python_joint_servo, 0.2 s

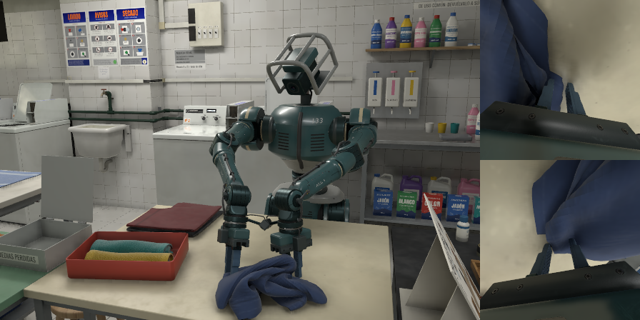R joints 88 2 -119 36 102 -57 -93, 680 -92 844, 31 0 -95, 73 64 24, 35. L joints 85 -4 -112 29 99 -72 -95, 639 75 837, 12 9 -99, -78 62 -3, 24. Torso joints 373. Base. Camera 1692 273 1397, -93 -31 -22, -31 95 -2
right.servo_j([1.537, 0.038, -2.074, 0.637, 1.772, -0.988, -1.631])
right.gripper.move(0.035)
left.servo_j([1.483, -0.063, -1.958, 0.507, 1.719, -1.263, -1.650])
left.gripper.move(0.024)
torso.move(0.373)
base.move(0.000, 0.000, 0.000)

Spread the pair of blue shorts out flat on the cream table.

right.servo_j([1.536, 0.043, -2.075, 0.645, 1.768, -0.983, -1.626])
right.gripper.move(0.030)
left.servo_j([1.476, -0.063, -1.955, 0.498, 1.722, -1.267, -1.660])
left.gripper.move(0.020)
